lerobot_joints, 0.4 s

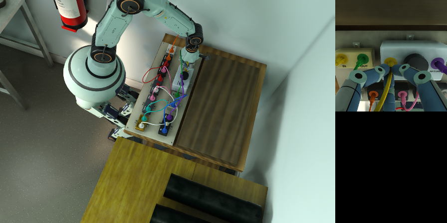R joints -18 5 118 -4 46 141, 361 120 887, 0 1 -100, -51 -86 -1, 4, tips 0 -11 149, 8 5 147, -10 1 147. Torso joints 155. Base. Camera 440 -784 2196, -7 43 -90, 95 31 8
{"j1.pos": -18.0, "j2.pos": 5.3, "j3.pos": 117.8, "j4.pos": -4.3, "j5.pos": 46.0, "j6.pos": 141.1, "grip.pos": 3, "thumb_x.pos": 0.0, "thumb_y.pos": -11.5, "thumb_z.pos": 148.5, "index_x.pos": 8.1, "index_y.pos": 4.7, "index_z.pos": 147.5, "middle_x.pos": -9.6, "middle_y.pos": 1.0, "middle_z.pos": 146.7, "t1.pos": 155.5, "forward.pos": 0.0, "left.pos": 0.0, "turn_left.pos": 0.0}

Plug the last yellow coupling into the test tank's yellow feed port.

{"j1.pos": -18.0, "j2.pos": 5.2, "j3.pos": 117.8, "j4.pos": -4.4, "j5.pos": 46.1, "j6.pos": 141.2, "grip.pos": 14, "thumb_x.pos": 0.0, "thumb_y.pos": -25.7, "thumb_z.pos": 146.3, "index_x.pos": 14.3, "index_y.pos": 8.1, "index_z.pos": 146.6, "middle_x.pos": -12.9, "middle_y.pos": 11.5, "middle_z.pos": 148.4, "t1.pos": 155.5, "forward.pos": -0.2, "left.pos": -0.1, "turn_left.pos": 0.0}
